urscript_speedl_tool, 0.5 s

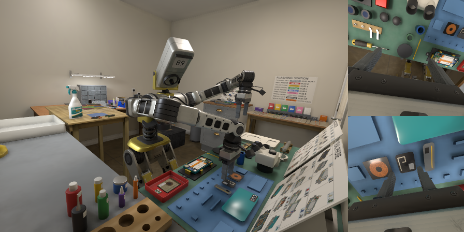R 253 385 632, 0 100 0, -68 0 -74, 52. L 391 172 897, 0 100 0, -65 0 -76, 110. Base. Camera 430, 1 22 98, 100 -6 0

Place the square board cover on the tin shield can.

speedl(in_tool([0.026, 0.006, 0.028, 0.00, 0.00, 0.00]), a=5) # right
rq_move(135) # right
speedl(in_tool([0.000, 0.000, 0.000, 0.00, 0.00, 0.00]), a=5) # left
rq_move(0) # left
set_base([0.000, 0.000, 0.000])
